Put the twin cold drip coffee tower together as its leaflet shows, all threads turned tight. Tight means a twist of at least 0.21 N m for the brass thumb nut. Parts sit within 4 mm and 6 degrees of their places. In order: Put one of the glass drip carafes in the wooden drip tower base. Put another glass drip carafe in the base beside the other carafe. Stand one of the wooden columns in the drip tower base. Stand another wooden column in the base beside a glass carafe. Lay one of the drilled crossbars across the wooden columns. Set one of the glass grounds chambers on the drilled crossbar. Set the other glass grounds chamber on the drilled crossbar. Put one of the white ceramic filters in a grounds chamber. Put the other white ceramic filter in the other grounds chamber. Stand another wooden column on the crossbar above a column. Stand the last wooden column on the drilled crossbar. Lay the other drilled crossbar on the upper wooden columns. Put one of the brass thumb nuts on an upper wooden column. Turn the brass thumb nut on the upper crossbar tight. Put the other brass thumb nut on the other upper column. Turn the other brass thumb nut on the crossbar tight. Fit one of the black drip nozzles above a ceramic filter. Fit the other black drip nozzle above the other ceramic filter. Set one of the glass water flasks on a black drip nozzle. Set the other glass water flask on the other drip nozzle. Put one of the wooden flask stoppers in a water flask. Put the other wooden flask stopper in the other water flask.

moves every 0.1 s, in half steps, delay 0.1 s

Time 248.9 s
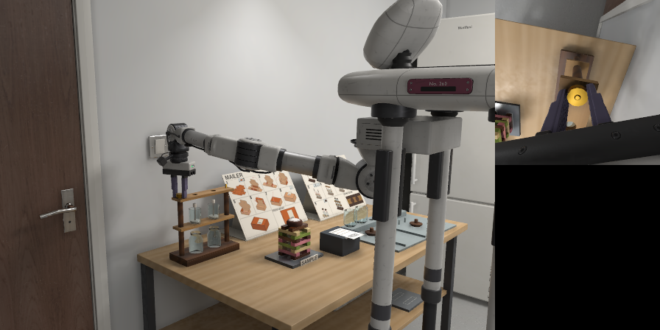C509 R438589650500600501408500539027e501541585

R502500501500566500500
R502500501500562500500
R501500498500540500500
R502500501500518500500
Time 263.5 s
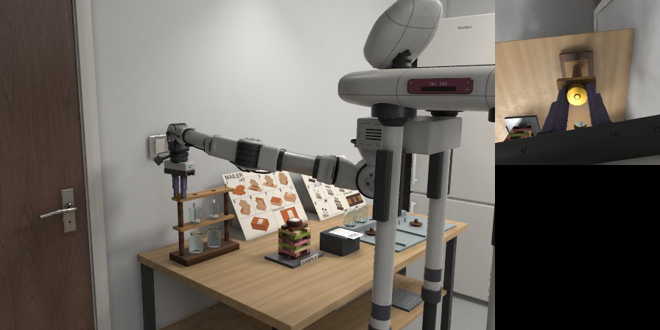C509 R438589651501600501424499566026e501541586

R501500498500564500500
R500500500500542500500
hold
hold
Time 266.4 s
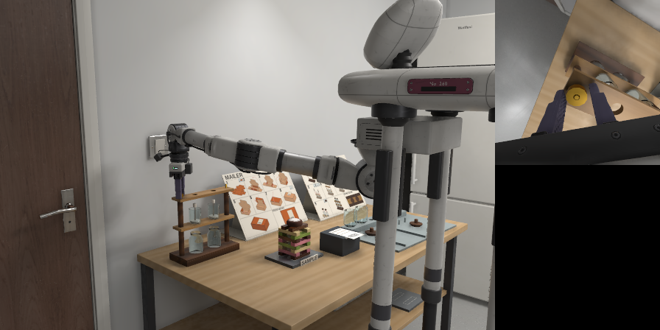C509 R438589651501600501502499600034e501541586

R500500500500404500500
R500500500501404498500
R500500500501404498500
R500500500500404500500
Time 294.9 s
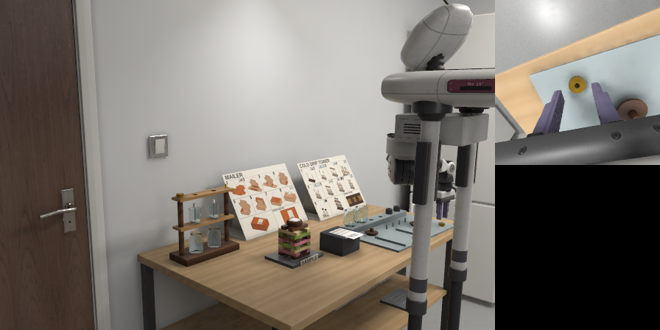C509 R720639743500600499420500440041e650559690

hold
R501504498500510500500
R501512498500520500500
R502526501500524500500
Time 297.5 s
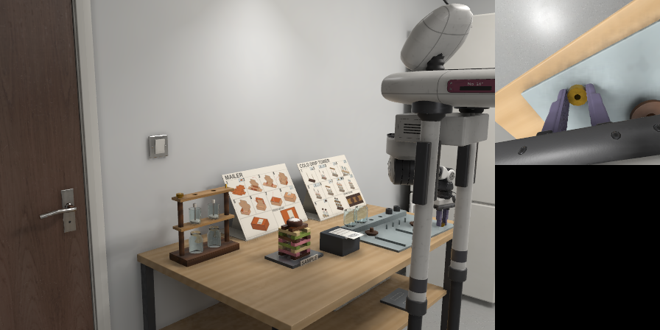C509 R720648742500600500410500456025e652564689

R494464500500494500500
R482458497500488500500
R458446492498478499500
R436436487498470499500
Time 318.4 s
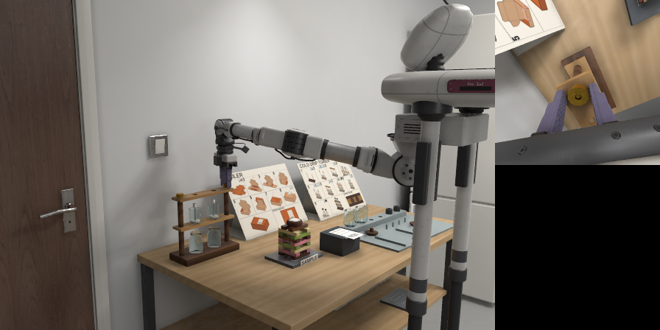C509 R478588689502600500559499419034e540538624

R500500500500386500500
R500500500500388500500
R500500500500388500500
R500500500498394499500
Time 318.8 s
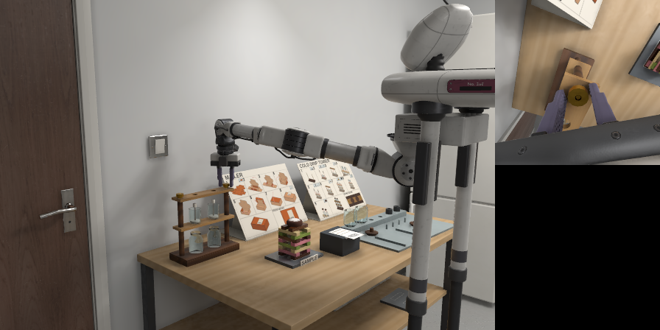C509 R478588690501600501599499488034e540537624

R500500500498432499500
R500500500500474500500
hold
R500500500500500500466
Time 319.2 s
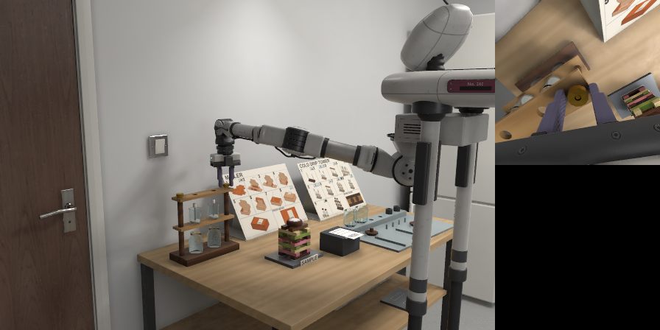C509 R478588689501600500592499538034e540536624

hold
hold
hold
hold
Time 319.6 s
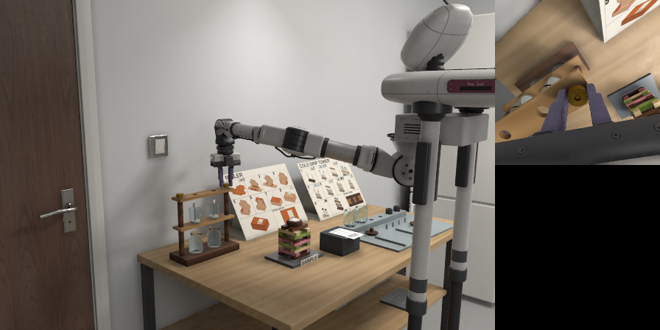C509 R478588689501600500592499539027e540536624

hold
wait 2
R500500500500546500500
R500500500500592500500
R500500500502612501500
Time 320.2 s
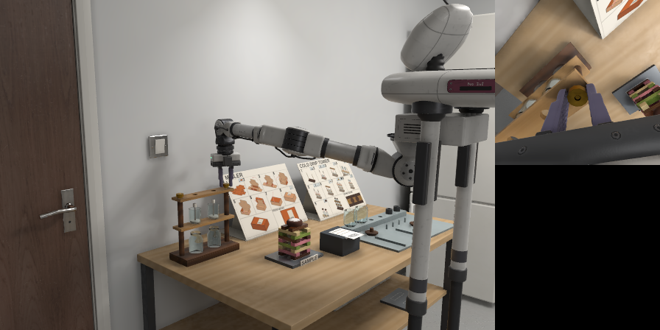C509 R478588690501600500598499517027e540536624

R498500499502614501500
R498500499500614500500
R498500499500612500500
R498500499500612500500
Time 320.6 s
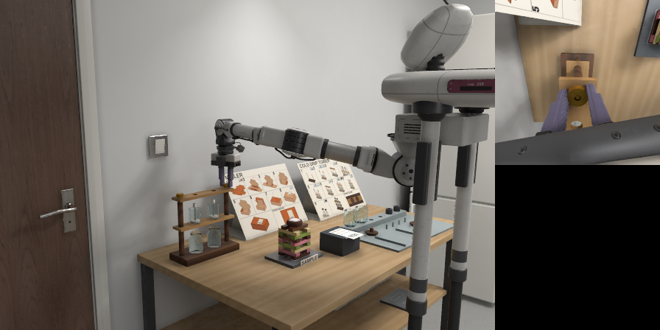C509 R479588689501600500580499440027e540537624

R498500499500612500500
R497500501502614501500
R497500501502614501500
R497500501502612501500
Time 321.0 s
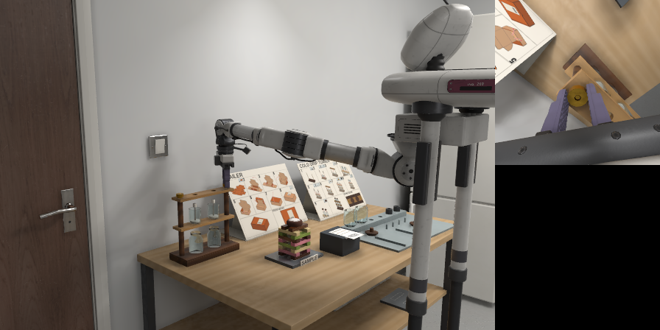C509 R479588689502600500510500400027e539538623

R497500501500612500500
R499500502500614500500
R499500502500614500500
R500500500500614500500
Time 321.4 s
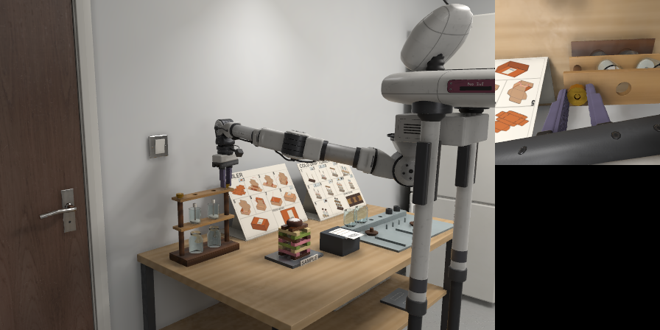C509 R478588689501600500434501425025e539539623

R500500500502612501500
R500500500501612498500
R500500500501614498500
R499500502501614498500
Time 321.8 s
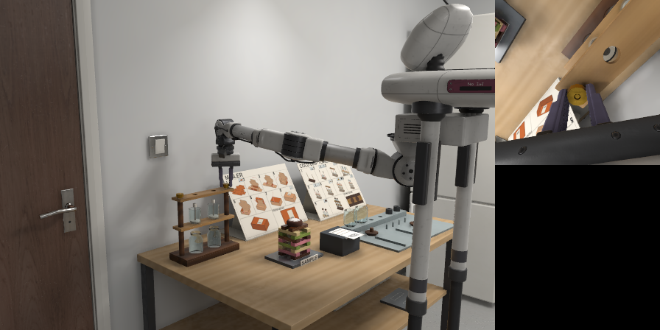C509 R478589689501600500400501497025e539540623

R499500502501612498500
R499500502502612501500
R498500499502614501500
R497500501500614500500
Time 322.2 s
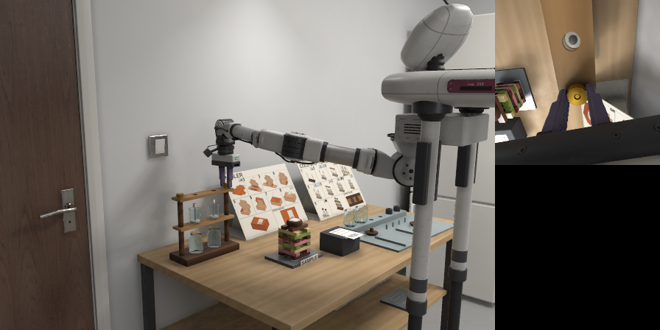C509 R478589689501600500430501571025e539540623

R497500501500614500500
R497500501501612498500
R497500501503612499500
R497500501502614501500
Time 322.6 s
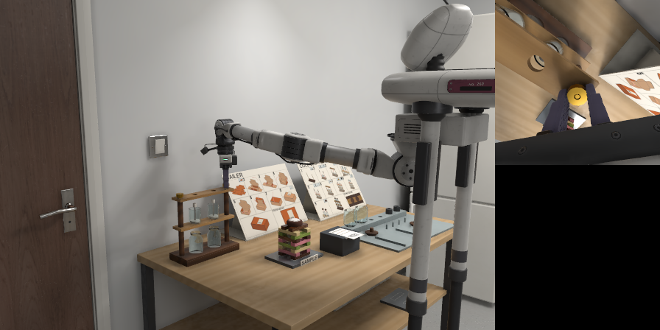C509 R478589689502600500505500600025e539541624

R497500501502606501500
R497500501502568501500
hold
hold
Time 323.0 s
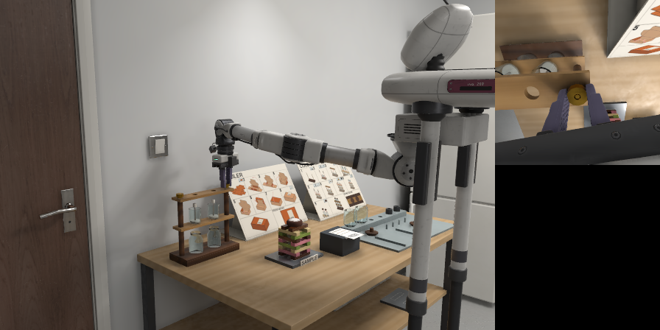C509 R479589689502600500561499579025e539541624

hold
R499500502502500501510
R499500502502500501509
hold
hold
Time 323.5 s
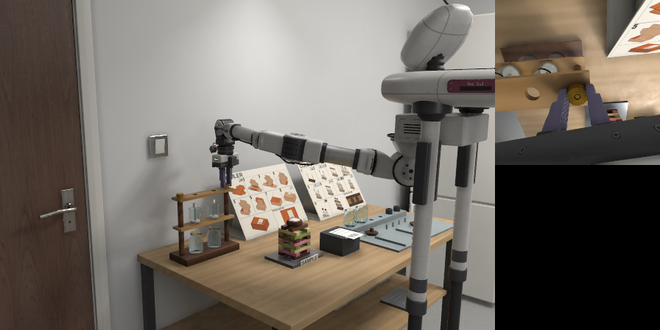C509 R478589689501600500562499579025e539541623

hold
hold
R500500500500474500500
R500500500500432500500
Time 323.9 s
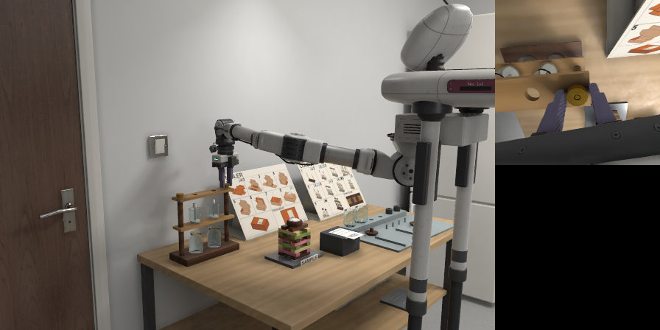C509 R478589689501600500560499580034e539541623

R500500500500400500500
R498500499500388500500
R500500500498386499500
R500500500498388499500
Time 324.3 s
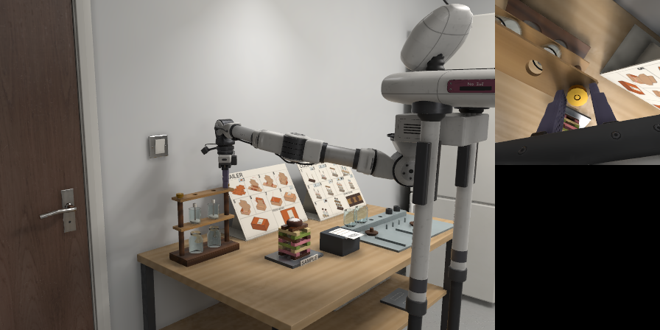C509 R478589689501600500493500600034e539541623

R500500500500388500500
R500498500500386500500
R500498500500386500500
R499500502500388500500
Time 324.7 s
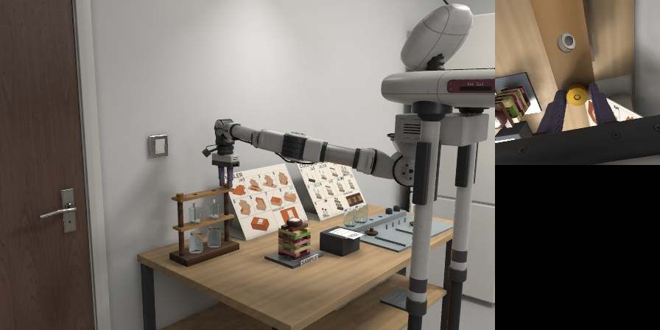C509 R478588689502600500422501563034e539540623

R500500500500388500500
R500500500500388500500
R500500500500386500500
R500500500500386500500
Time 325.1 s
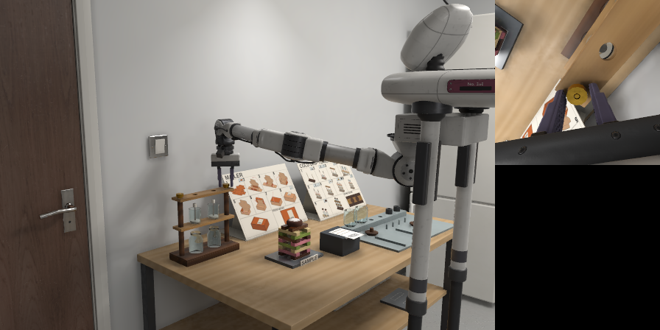C509 R478588689501600500401501486034e539540623

R500500500498388499500
R500500500498388499500
R500500500500386500500
R500500500499386502500
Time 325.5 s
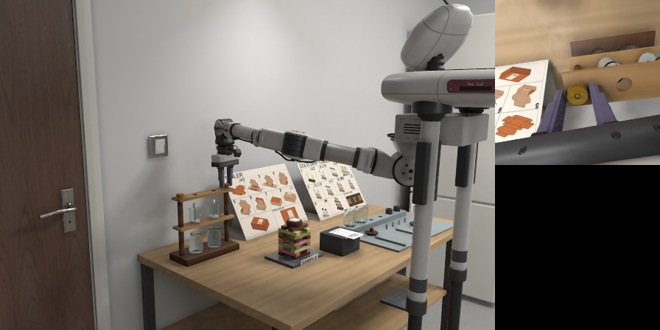C509 R478588689502600500443501418034e539539624

R500500500500388500500
R500500500500388500500
R500500500500388500500
R500500500498386499500
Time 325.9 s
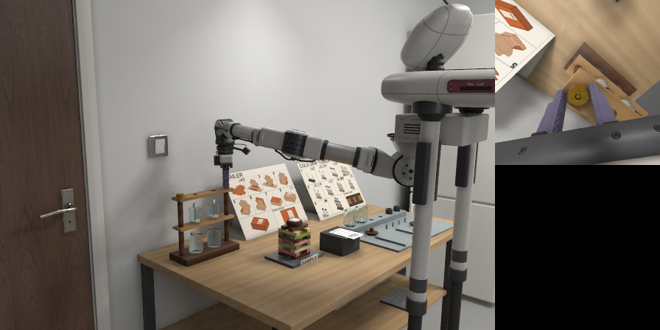C509 R478589689501600500522500402034e539538623

R500500500498386499500
R500500500500388500500
R500500500500388500500
R500500500500386500500
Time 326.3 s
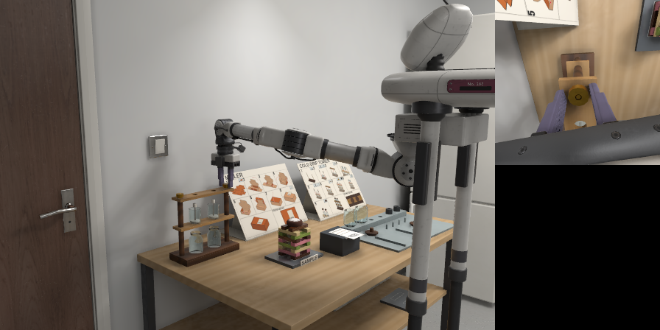C509 R478588689501600500586499449034e540537624

R500500500500386500500
R500500500498388499500
R500500500498412499500
R502500501500456500500
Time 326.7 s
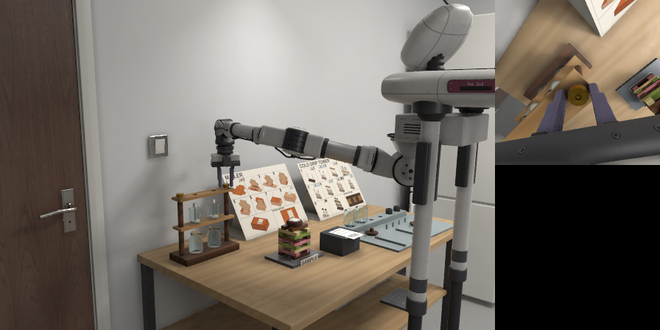C509 R478589689502600500596499527034e540536624

hold
hold
R500500500500500500466
hold
hold
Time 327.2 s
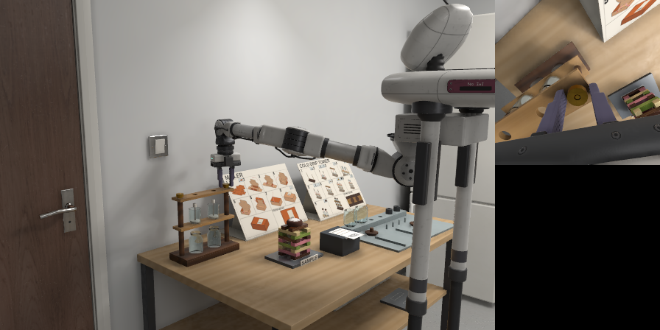C509 R478589689501600500593499538034e540536624

hold
R500500500
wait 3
R500500500500546500500
R500500500500592500500
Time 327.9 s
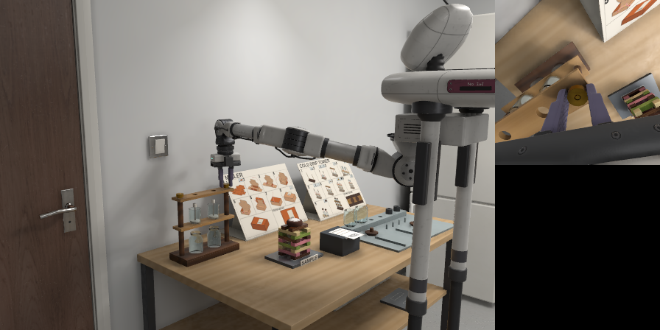C509 R478589689501600500593499538027e540536624

R500500500500612500500
R500500500500612500500
R498500499500612500500
R498500499500612500500
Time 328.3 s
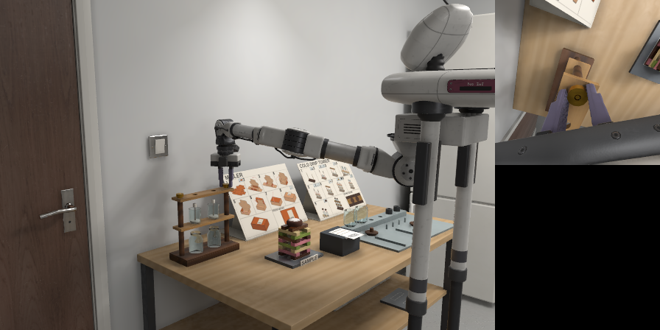C509 R478589689501600500594499467027e540537624

R497500501500614500500
R497500501501614498500
R497500501503612499500
R497500501502612501500
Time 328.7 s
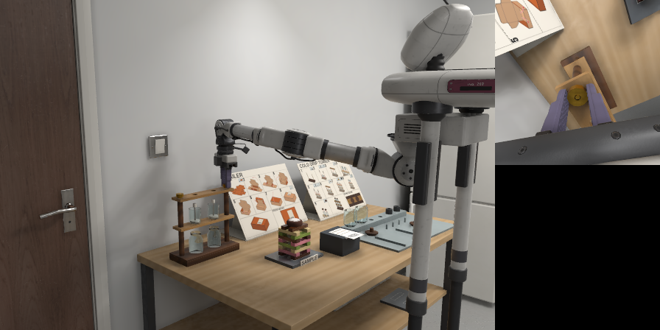C509 R479589689502600500539499408027e539538624

R499500502502614501500
R499500502500614500500
R500500500500614500500
R500500500502612501500
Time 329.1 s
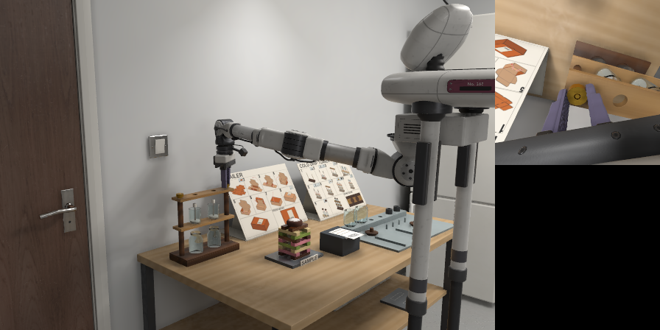C509 R478589689501600500460500408025e539539624

R500500500502612501500
R500500500500614500500
R500500500500614500500
R500500500500612500500
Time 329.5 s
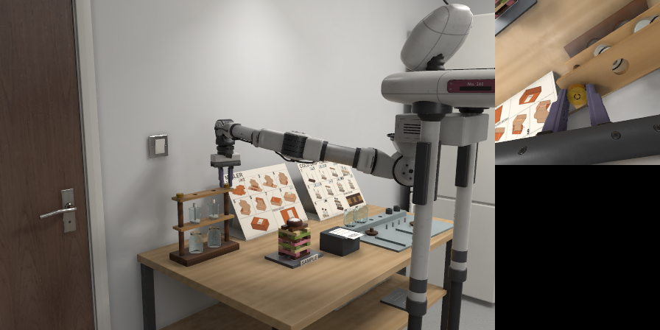C509 R478589689501600500405501467025e539540623

R500500500500612500500
R498500499500614500500
R498500499501614498500
R498500499501612498500
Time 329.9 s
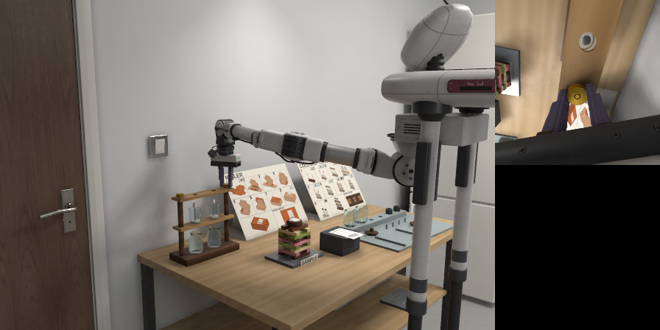C509 R479589689501600500412501547025e539540623

R497500501500612500500
R497500501500614500500
R497500501502614501500
R497500501502612501500
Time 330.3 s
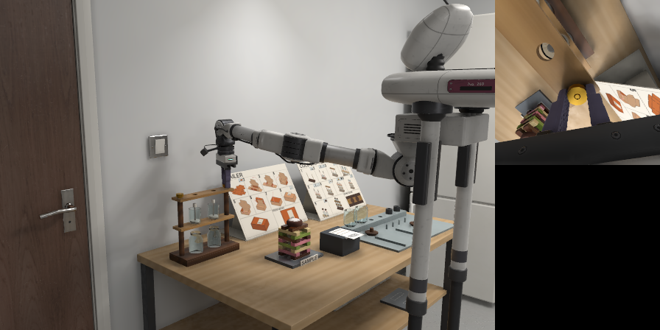C509 R479589689502600500475501597025e539541624

R497500501502612501500
R497500501502606501500
R497500501502568501500
R497500503502526501500
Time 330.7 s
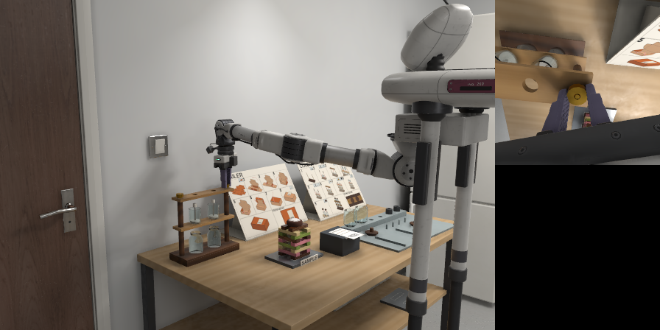C509 R479589689501600500552500585025e539541623

hold
hold
R497500501502500501510
R497500501502500501509
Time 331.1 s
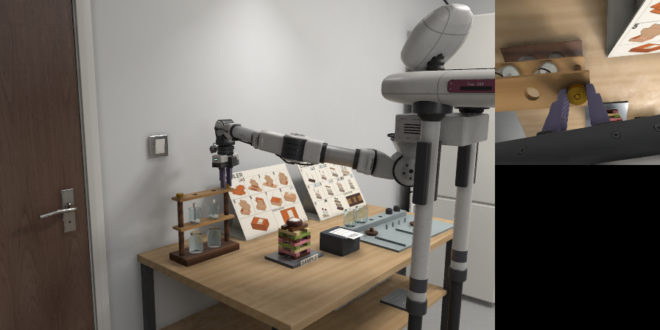C509 R479589689501600500562499579025e539541623

hold
hold
R499500502
R501500503500498500500
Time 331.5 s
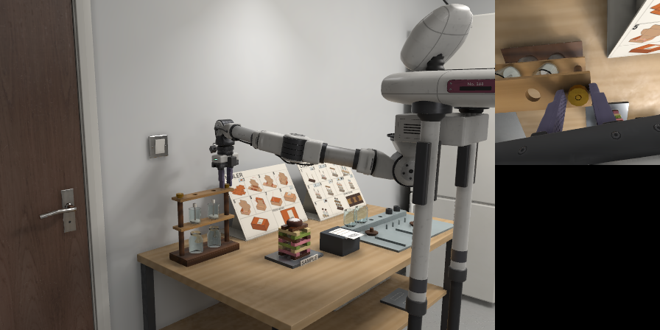C509 R478589689501600500562499579034e539541623

R502500501500492500500
R500500500500454500500
R498500499500414500500
R500500500500392500500
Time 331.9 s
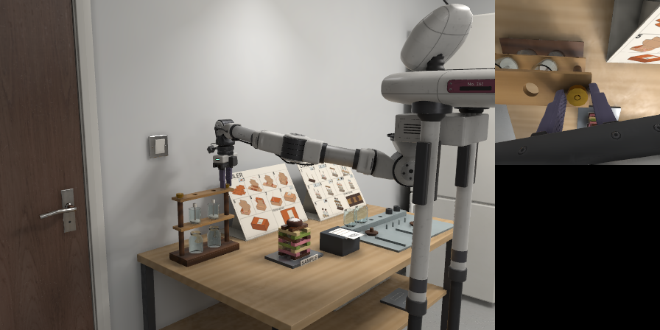C509 R478589689501600500543499590034e539541623

R500500500500388500500
R500500500500388500500
R500500500500388500500
R500500500500388500500
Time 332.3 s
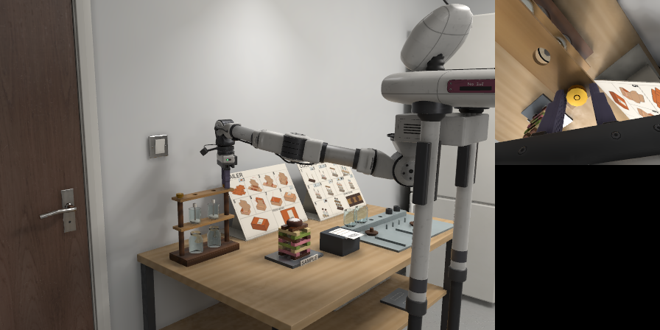C509 R478589689501600500464500593034e539541623

R500500500500388500500
R500500500500388500500
R500500500500388500500
R500500500500388500500
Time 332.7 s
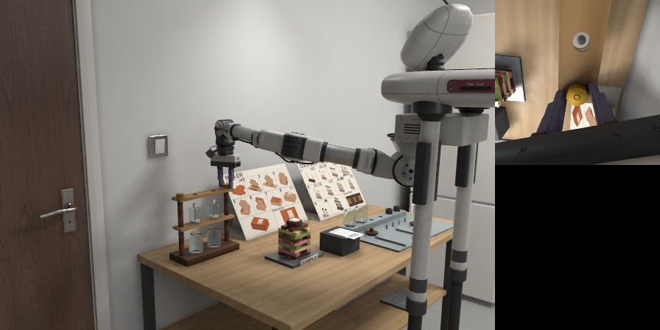C509 R478589689501600500407501538034e539540623

R500500500500388500500
R500500500500390500500
R500500500500390500500
R500500500500388500500
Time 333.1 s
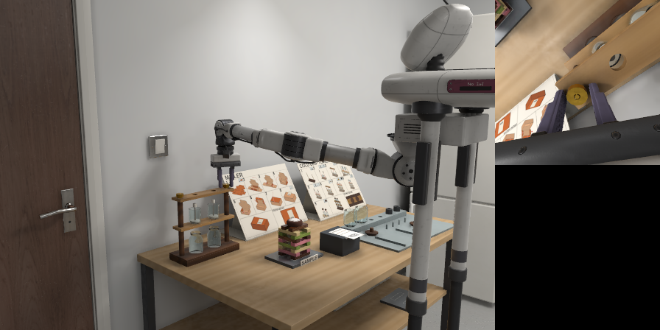C509 R478589689501600500409501459034e539540623

R500500500500388500500
R500500500500388500500
R500500500500396500500
R500500500500434500500
